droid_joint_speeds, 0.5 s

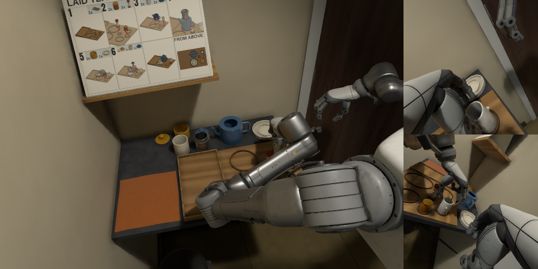R joints 34 56 -42 127 60 -54 7, 565 -143 1007, 9 15 -98, 52 84 17, 40, tips 14 23 134, 25 79 135, 6 79 135, -11 79 131. L joints 35 31 -59 125 6 -91 67, 558 59 961, 12 -2 -99, -98 15 -13, 53, tips 13 -16 134, 26 -85 135, 7 -86 135, -11 -44 70. Torso joints 813. Base. Camera -147 487 1744, 73 -13 -67, -27 -96 -11

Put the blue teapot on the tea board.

[0.00, 0.00, 0.00, 0.00, 0.00, 0.00, 0.00, 0.61, 0.000, 0.000, 0.000, 0.000, 0.000, 0.000, 0.000, 0.000, 0.000, 0.000, 0.000, 0.000, 0.27, 0.20, 0.17, -0.25, 0.39, -0.01, -0.27, 0.14, -0.006, 0.034, 0.000, 0.000, -0.035, 0.000, 0.001, -0.035, 0.000, 0.000, 0.000, 0.002, 0.000, 0.000, 0.000, 0.000]
